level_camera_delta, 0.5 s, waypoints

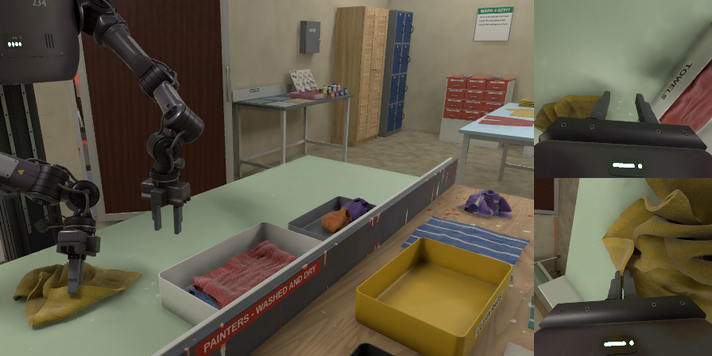R -427 513 779, 4 82 -57, -6 57 82, 3. L -253 442 945, -4 100 2, 96 4 -29, 46. Base. Camera 562, 0 31 95, 100 0 0

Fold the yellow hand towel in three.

R501489488518474504501 L472520484500500502500 B500500500
